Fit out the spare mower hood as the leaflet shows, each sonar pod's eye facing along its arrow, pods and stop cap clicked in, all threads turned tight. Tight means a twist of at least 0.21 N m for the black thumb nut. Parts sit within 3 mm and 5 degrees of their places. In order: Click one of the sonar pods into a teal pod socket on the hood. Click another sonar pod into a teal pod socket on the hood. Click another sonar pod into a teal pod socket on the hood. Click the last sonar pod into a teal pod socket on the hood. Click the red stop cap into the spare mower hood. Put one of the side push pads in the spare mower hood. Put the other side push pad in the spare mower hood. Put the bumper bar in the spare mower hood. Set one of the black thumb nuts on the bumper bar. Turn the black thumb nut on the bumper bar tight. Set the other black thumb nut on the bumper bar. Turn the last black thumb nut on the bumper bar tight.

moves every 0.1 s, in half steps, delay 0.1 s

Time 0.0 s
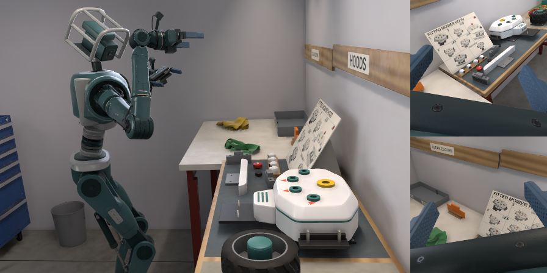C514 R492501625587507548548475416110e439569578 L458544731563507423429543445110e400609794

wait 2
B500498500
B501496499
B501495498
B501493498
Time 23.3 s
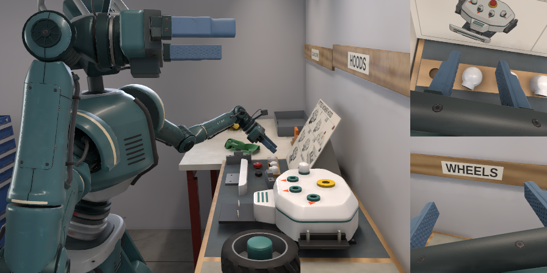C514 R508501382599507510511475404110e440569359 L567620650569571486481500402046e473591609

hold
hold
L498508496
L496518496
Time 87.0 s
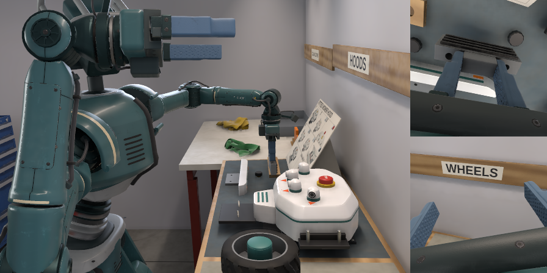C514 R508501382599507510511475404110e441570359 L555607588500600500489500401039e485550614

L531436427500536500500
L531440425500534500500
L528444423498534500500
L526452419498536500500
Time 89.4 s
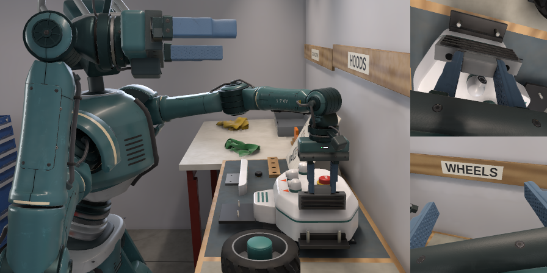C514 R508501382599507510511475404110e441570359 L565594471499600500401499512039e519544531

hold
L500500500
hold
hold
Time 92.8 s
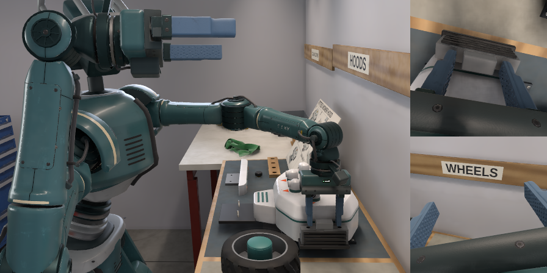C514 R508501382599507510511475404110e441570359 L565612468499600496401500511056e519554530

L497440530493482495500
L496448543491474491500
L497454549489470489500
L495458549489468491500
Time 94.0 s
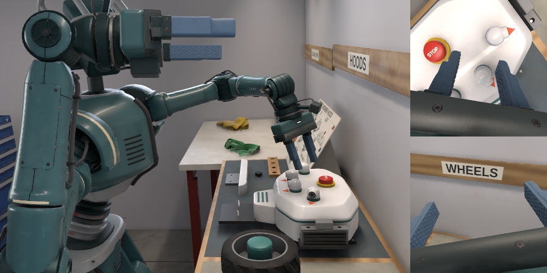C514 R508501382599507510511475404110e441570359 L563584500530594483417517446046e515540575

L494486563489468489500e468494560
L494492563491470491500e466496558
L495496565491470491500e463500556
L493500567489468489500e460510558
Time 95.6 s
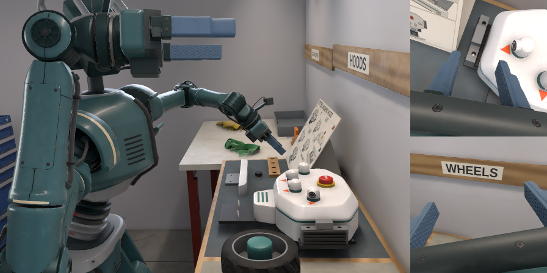C514 R508501382599507510511475404110e441570359 L557591558569573506505503400046e479550617

L497512526496486496500
hold
L500502502
hold
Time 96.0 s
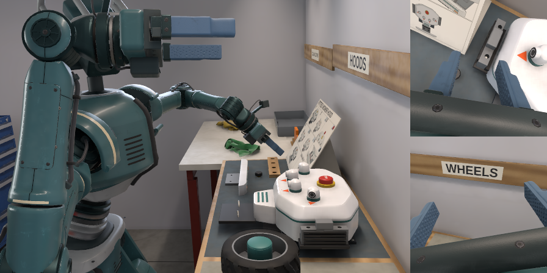C514 R508501382599507510511475404110e441570359 L557594563570571509514500401046e475552619

hold
B499502500
B495507500
B490515499
B486522499
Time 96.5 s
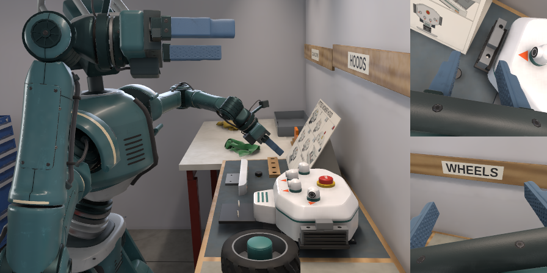C514 R507501383599507510511475404110e440570361 L556594564570571510514500401046e474552620

B483527499
B480530499
B479531499
B480530499
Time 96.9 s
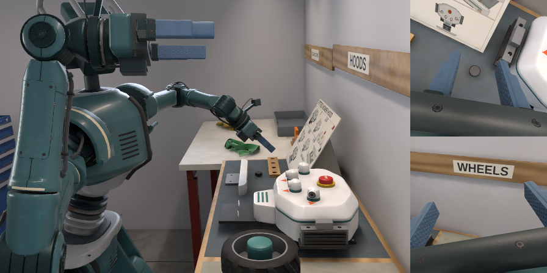C514 R501501395599507509511475404110e434570373 L550594576570571509513500401046e469552632

B483528499
B486522499
B490516499
B495508500
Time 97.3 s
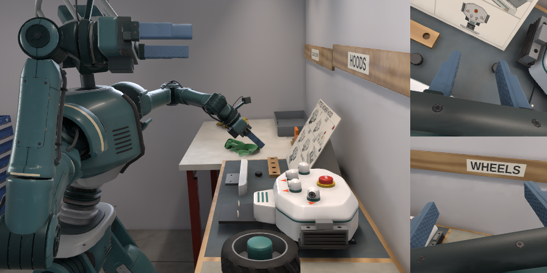C514 R494501408599507509511474404110e427570386 L544594589570571509513500401046e463552646

hold
hold
hold
hold
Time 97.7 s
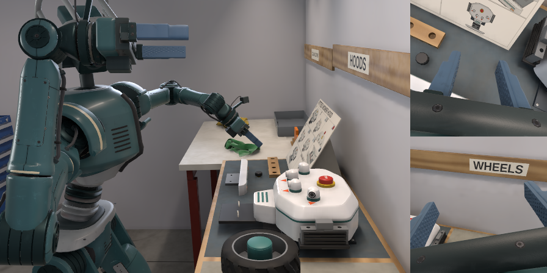C514 R493501410599507509511475404110e426570388 L543594591570571509513500401046e462552648

hold
hold
hold
L499504506500492500500
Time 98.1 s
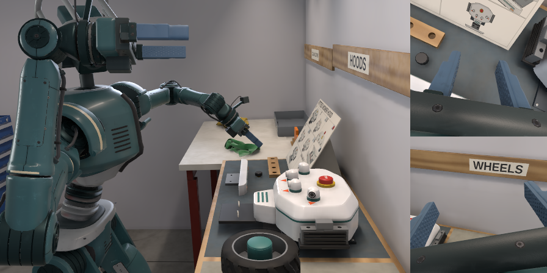C514 R493501410599507509511475404110e426570388 L543594591570571509513500401046e462552648

L497510512500484500500
L494516517500476500500
L492518521500468502500
L490520523500466502500
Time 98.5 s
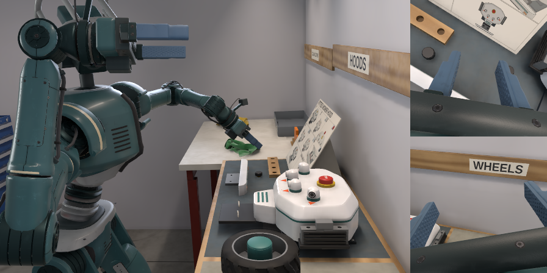C514 R493501410599507509511475404110e426570388 L542596594568571519527500404046e464552647

L490520525500466500500
L490520525500466500500
L490520523498466502500
L490522523498466502500
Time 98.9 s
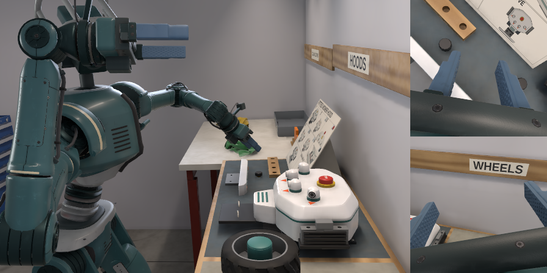C514 R493501410599507509511475404110e426570388 L540601599560572535551499414046e468554645

L490520521500466502500
L488520521500464502500
L488520521500464500500
L488520523500466500500e519498488
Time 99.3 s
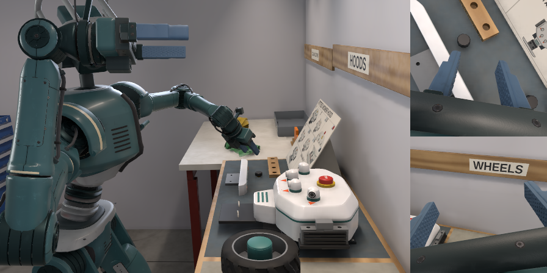C514 R493501410599507509511475404110e426570388 L538605604548573549572499431046e473555642

L488520523500466502500e517500488
L490518521500466502500
L488522519500466502500
L488522519500466502500
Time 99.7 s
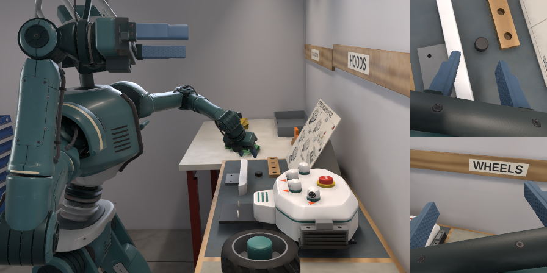C514 R493501410599507509511475404110e426569388 L535610609533573560588500453046e477556639

L486520520498466500500
L486522520498466500500
L488524519500468502500
L491526513500476502500
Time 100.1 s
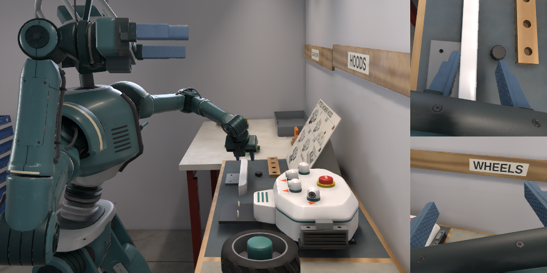C514 R493501410599507509511475404110e427570388 L532615613516574565597500477046e479559637

L495526509500484500500
L496516504
hold
hold
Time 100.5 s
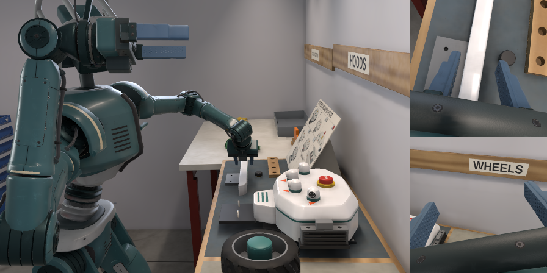C514 R493501410599507509511475404110e427570388 L531619615509574566599500487046e480561635

hold
L500510500
L498522500500498500500
L496532500
L496538498
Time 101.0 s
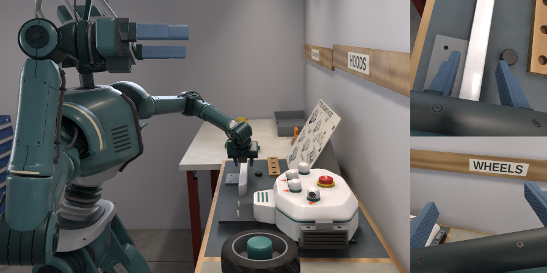C514 R493501410599507509511475404110e427570388 L531621615508574566599500488046e481562635

L498538498
L500534500
L500524500
L500512500
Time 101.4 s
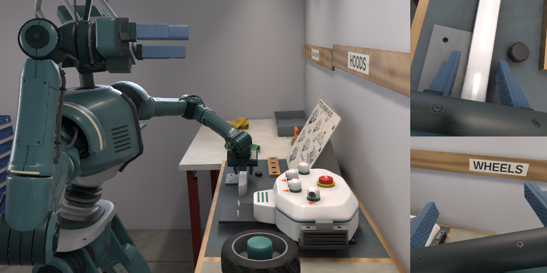C514 R493501410599507509511475404110e427570388 L531630615508574566599500488046e481565634

L500504500
hold
L500500500500500500460
L500500500500500500460
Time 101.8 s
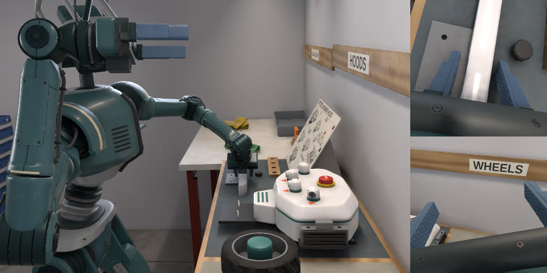C514 R493501410599507509511475404110e427570388 L531631615508574567599500488046e481566634

L500500500500500500460
L500500500500500500465
hold
hold
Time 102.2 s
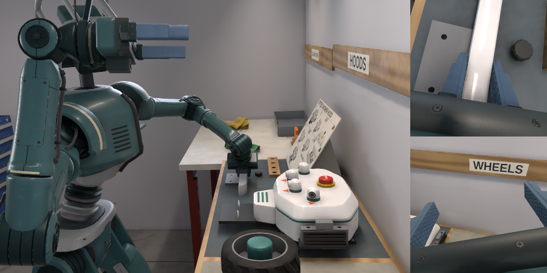C514 R493501410599507509511475404110e427570388 L531631615508574567599500488028e481566634

L500498500
L500494500
L500486500
L500470500e502482502
L500456500
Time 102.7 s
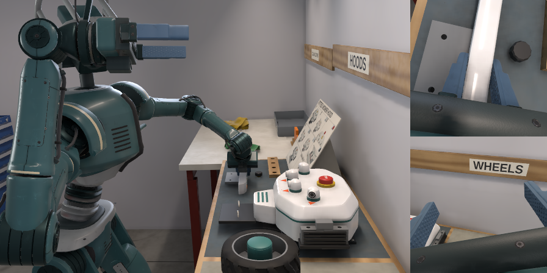C514 R493501410599507509511475404110e427570388 L531629615508574566599500488027e481565634

L500456500
L502468498
L500482500
L500494500
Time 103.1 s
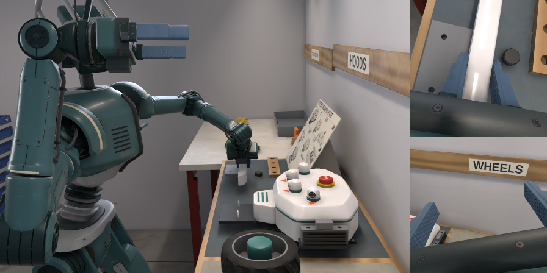C514 R493501410599507509511475404110e426569388 L531621615508574566599500488027e481562635

hold
hold
L501490492500508500500
L504480483500516500500
L506470477500526500500
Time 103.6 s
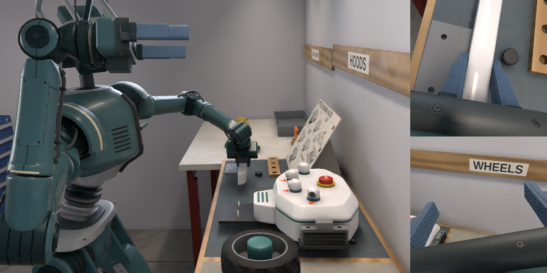C514 R493501410599507509511475404110e426569388 L531620614510574566599500485027e480561635

L507464471500534500500
L509462469500536500500
L509462467500536500500
L509462467500538500500
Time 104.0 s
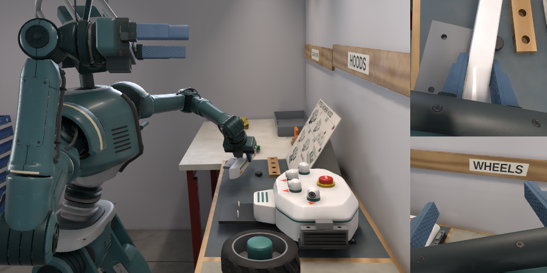C514 R493501410599507509511475404110e426570388 L532613608525574562593500463027e479558637

L507462465500538500500
L507462465500536500500
L504464463500536500500
L504466463498536500500
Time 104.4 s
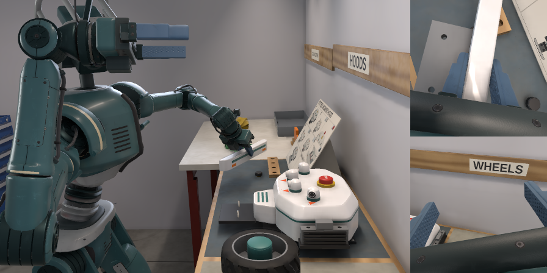C514 R493501410599507509511475404110e426570388 L534605601542574553578500438027e477556639

L502468464498536500500
L502468462500538500500e491486507
L500470460500538500500e487484507
L500474460500536500500e489486509
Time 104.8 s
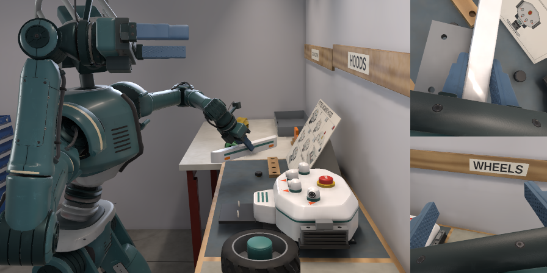C514 R493501410599507509511475404110e426570388 L535597592555574538557500418027e475553640

L498476460500536500500
L496476458500536500500
L496476456498536500500
L493480454498538500500
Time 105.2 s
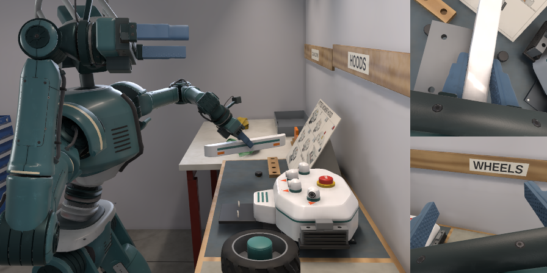C514 R493501410599507509511475404110e426570388 L534592583563574522532501405027e473551642

L491482455500538500500
L487486455500536500500
L487488453498536498500
L485492451498536498500
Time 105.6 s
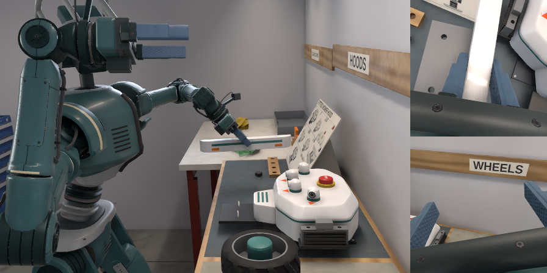C514 R493501410599507509511475404110e426570388 L532588573566575503503501400027e471550643

L481496452500538500500
L479500450500538500500
L477502450500536500500
L477506452500536500500e500496502
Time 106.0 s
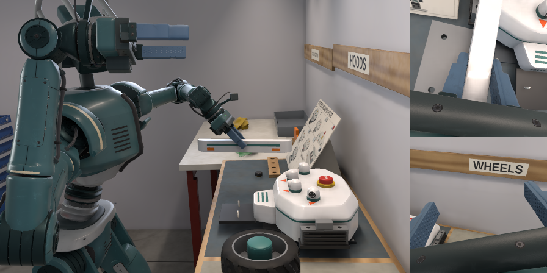C514 R493501410599507509511475404110e426570388 L528587562565574483475500403027e470550643

L475508454498536500500
L473508456498536500500
L474510458500538500500
L474512458500538500500
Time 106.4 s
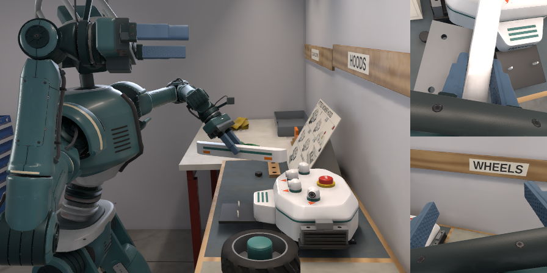C514 R493501410599507509511475404110e426570388 L523589552557574466449500414027e471550643

L472516459500536500500
L470516461498536500500
L468518463498538500500
L468520465500536500500
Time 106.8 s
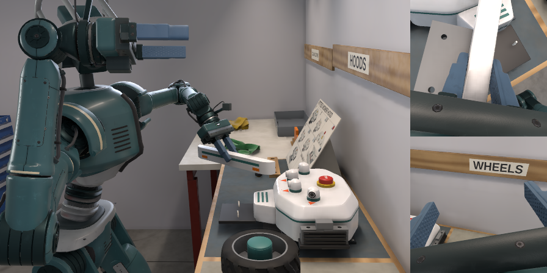C514 R493501410599507509511475404110e426570388 L516593542545575451426500433027e472552642

L468520465500536500500e515502490
L468520465500536500500e517502490
L469522467498536500500e517504488
L467524467498538500500
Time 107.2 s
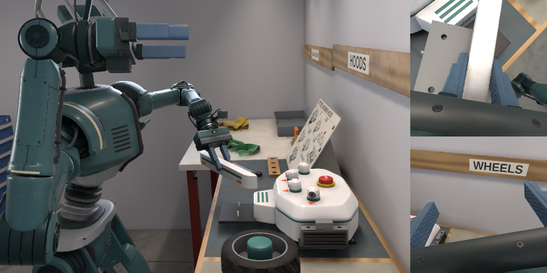C514 R493501410599507509511475404110e427570388 L509597534529575440410500456027e475553640

L467524469500538500500
L465526469500536500500
L465528471500536500500
L465528471500536500500
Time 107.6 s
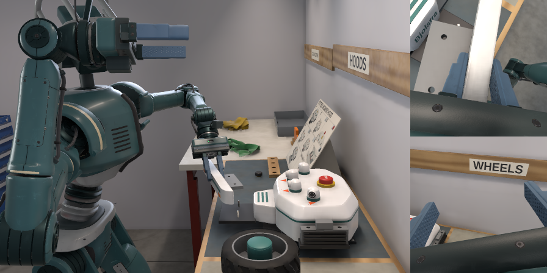C514 R493501410599507509511475404110e426569388 L502603527510575434401500484027e480555637

L467530473498536500500
L476528478498528498500
L485524487500516498500
L491512495500508500500
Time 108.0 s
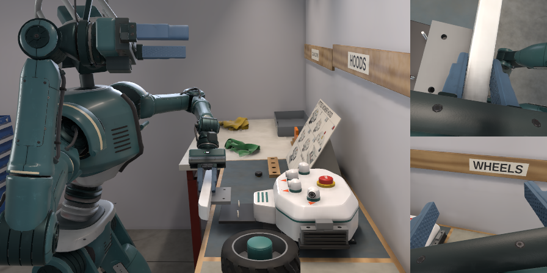C514 R493501410599507509511475404110e426569388 L495610521493574433400500510027e485559631

hold
hold
L510500499e504492498
L520502498
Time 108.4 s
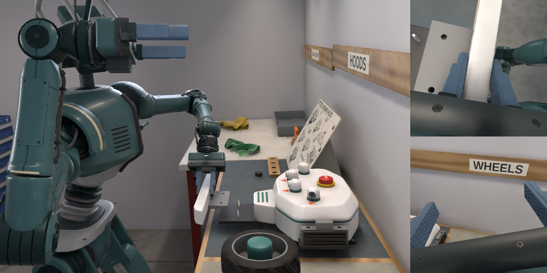C514 R493501410599507509511475404110e426570388 L494612521491574434401500513027e486560630

L528502495
L534502495
L536502494500498498500
L534504495
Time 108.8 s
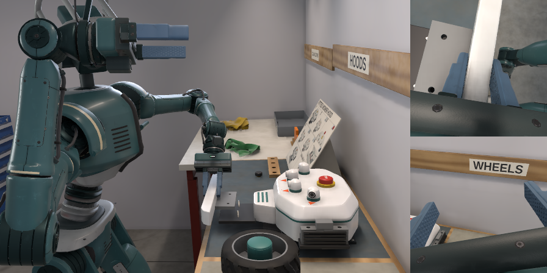C514 R493501410599507509511475404110e426570388 L500613520491574434401500513027e488559628

L524506496
L514510497
L506510499
L502510500
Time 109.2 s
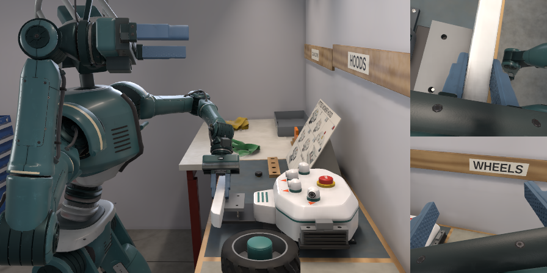C514 R493501410599507509511475404110e426570388 L505614519492574434401500513027e490560626

L500514500
L500518500
L500520500
L500518500
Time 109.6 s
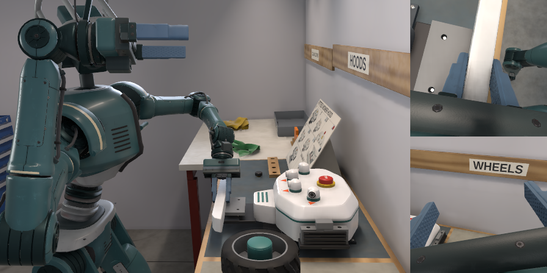C514 R493501410599507509511475404110e426570388 L505618519492574434401500512027e490562626

L500514500
L500510502
L500506502
hold
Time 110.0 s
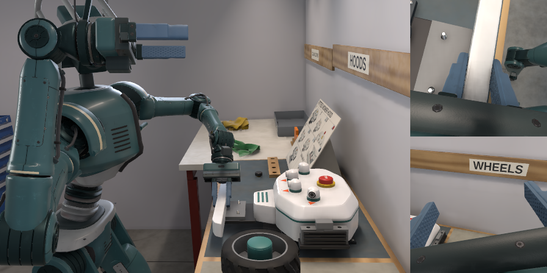C514 R493501410599507509511475404110e426569388 L505620518493575434401501512027e490563626

L500506500
hold
L500506500500500502518
hold
hold
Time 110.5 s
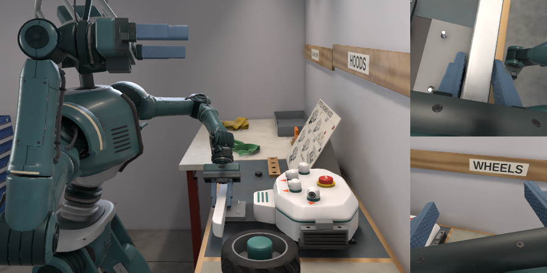C514 R493501410599507509511475404110e426570388 L505621519492575434401501513038e490563626

hold
L500498500
L500488500
L500472502
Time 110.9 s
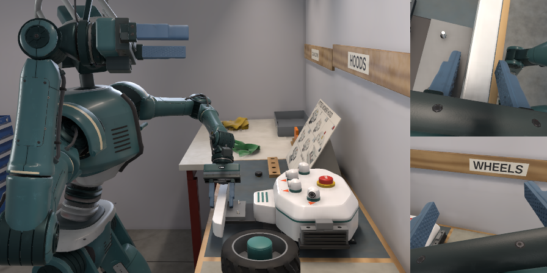C514 R493501410599507509511475404110e426570388 L505621518492575434401500513045e490564626

L500454504500498502500
L503446512502494502500
L510464537511486505500e484468522
L516488563517478508500e475470529
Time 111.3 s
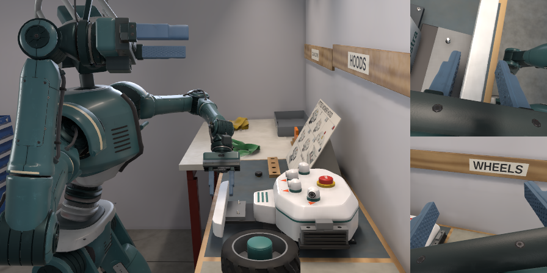C514 R493501410599507509511475404110e426570388 L506611521494576435400499509045e489560627

L523500570519474508500e471476531
L529504569519474508500
L535504567521474508500
L539504564521472508500
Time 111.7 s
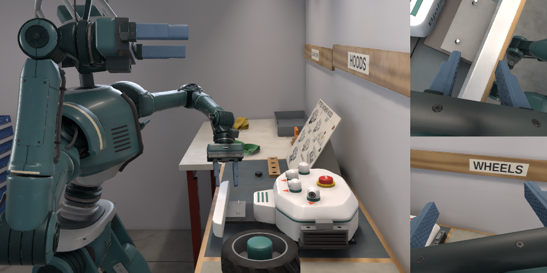C514 R493501410599507509511475404110e427570388 L512611536500584446401493488045e483554634

L546504560521472508500
L550504557519474508500
L554506553519474508500
L557510548521472508500
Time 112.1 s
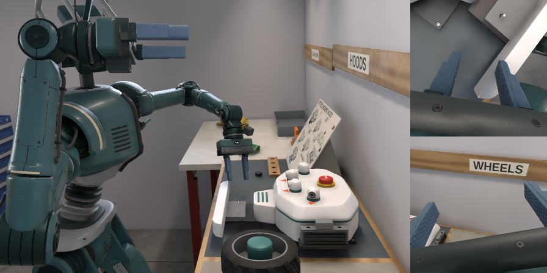C514 R493501410599507509511475404110e427570388 L522612550505591460406490466045e481552636

L559514544521472508500
L561518542521474508500e526488475
L562520540521474508500
L562522536521474506500
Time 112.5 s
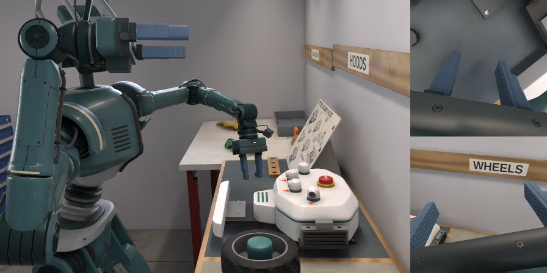C514 R493501410599507509511475404110e427570388 L536615560505597476416491446045e485550632

L562526534519474506500
L562528532519472508500
L562532532521472508500
L557534528519476506500
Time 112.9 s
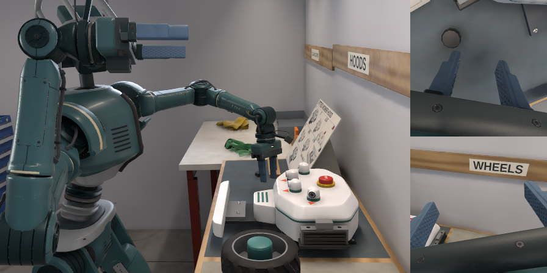C514 R493501410599507509511475404110e426570388 L549621567503600491430495429045e493550623

L540530520513482505500
L521524512508490501500
L511514505504496500500
hold
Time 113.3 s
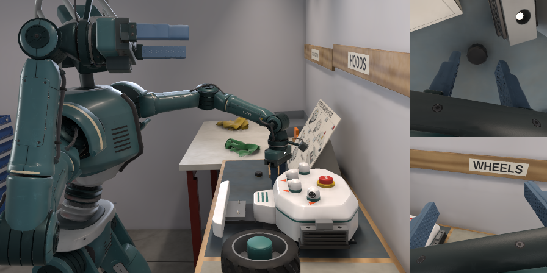C514 R493501410599507509511475404110e427570388 L557627571500600500439500421045e498553615

hold
hold
L498510502500506500500
L496520504500510500500
L496530504500510500500
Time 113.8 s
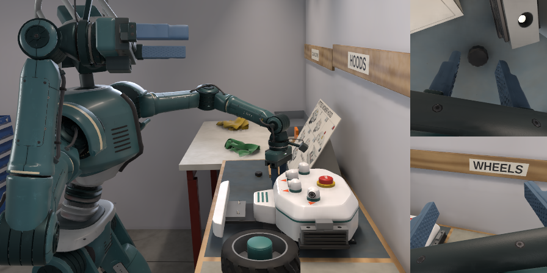C514 R493501410599507509511475404110e427570388 L557628571500600500438500422045e498554614

L496532502
L498524500500502500500
L500512500
hold
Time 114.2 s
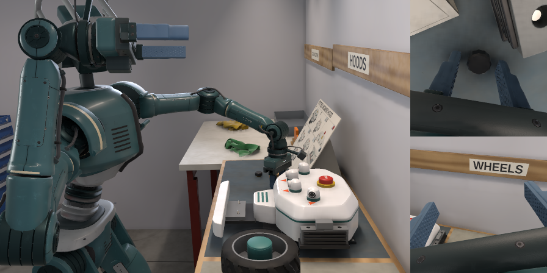C514 R493501410599507509511475404110e427570388 L556634572500600500434500425045e498557614

hold
L500500498500500500460
L500500498500500500460
L500500500500500500461
